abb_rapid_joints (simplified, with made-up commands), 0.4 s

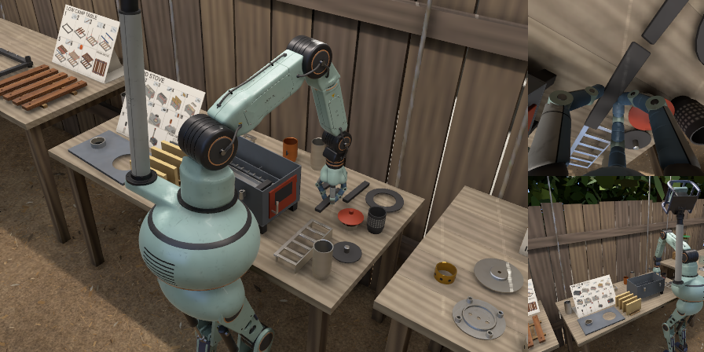R joints 13 58 100 4 17 73, 468 -116 727, 1 0 -100, -1 -100 0, 14, tips 0 -27 146, 6 8 143, -5 8 142. Torso joints 310. Base. Camera -873 -839 1902, 65 49 -58, 61 -79 0
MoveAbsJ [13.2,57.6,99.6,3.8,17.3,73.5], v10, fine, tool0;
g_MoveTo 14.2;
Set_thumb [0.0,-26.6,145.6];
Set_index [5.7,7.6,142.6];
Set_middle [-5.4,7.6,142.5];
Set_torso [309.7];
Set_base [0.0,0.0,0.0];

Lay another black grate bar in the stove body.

MoveAbsJ [11.3,39.9,111.1,2.3,23.2,77.8], v300, fine, tool0;
g_MoveTo 0.0;
Set_thumb [0.0,-3.1,134.8];
Set_index [-12.0,-6.6,127.5];
Set_middle [12.5,-6.6,127.4];
